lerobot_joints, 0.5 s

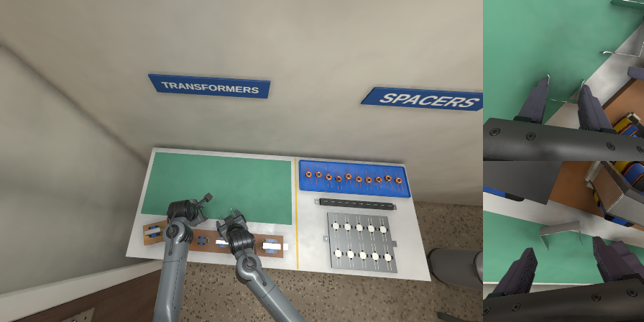R joints -21 -4 -40 90 24 -42 -18, 300 54 846, 44 25 -86, -50 87 0, 81. L joints -18 -11 3 95 0 -73 110, 325 172 823, 8 -16 -98, -89 -46 0, 44. Torso joints 626. Base. Head 0 69. Camera 216 0 1733, 36 0 -93, 0 -100 0
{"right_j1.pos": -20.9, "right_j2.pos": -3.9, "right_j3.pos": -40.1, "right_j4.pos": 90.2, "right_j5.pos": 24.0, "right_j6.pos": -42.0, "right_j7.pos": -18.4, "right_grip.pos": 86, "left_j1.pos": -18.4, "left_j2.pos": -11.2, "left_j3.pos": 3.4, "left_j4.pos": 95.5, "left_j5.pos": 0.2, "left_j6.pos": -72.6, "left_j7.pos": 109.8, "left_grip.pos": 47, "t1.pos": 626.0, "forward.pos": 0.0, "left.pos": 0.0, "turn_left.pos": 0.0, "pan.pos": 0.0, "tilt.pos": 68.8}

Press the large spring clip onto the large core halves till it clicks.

{"right_j1.pos": -20.9, "right_j2.pos": -3.9, "right_j3.pos": -40.1, "right_j4.pos": 90.2, "right_j5.pos": 24.0, "right_j6.pos": -42.0, "right_j7.pos": -18.4, "right_grip.pos": 86, "left_j1.pos": -30.4, "left_j2.pos": -0.4, "left_j3.pos": -5.6, "left_j4.pos": 107.9, "left_j5.pos": -5.5, "left_j6.pos": -55.7, "left_j7.pos": 100.2, "left_grip.pos": 36, "t1.pos": 626.1, "forward.pos": 0.1, "left.pos": -0.1, "turn_left.pos": 0.0, "pan.pos": 0.0, "tilt.pos": 68.8}
